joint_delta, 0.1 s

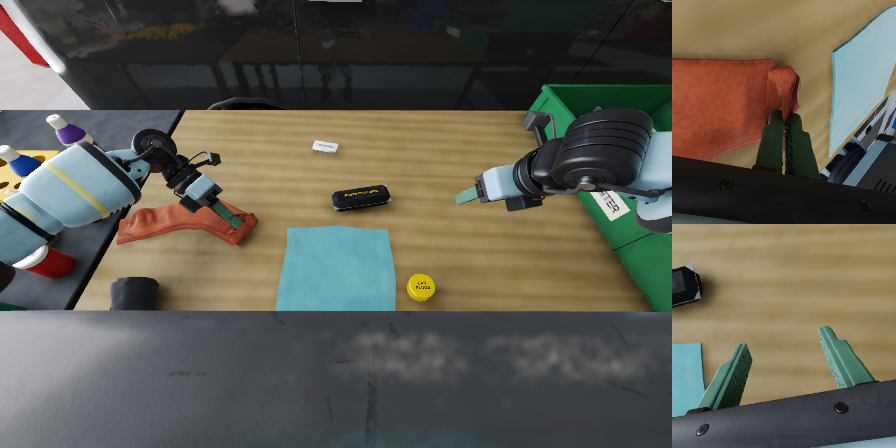R joints 114 69 -97 129 -114 70 54, 468 -287 140, 42 7 -91, 18 -98 1, 65. L joints 81 50 -69 82 -66 84 -7, 469 239 37, -33 -59 -73, -40 -62 68, 5. Torso joints 441. Base. Head 0 58. Camera 164 0 518, 53 0 -85, 0 -100 0

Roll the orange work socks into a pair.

L485477511418546536439501 B500500500
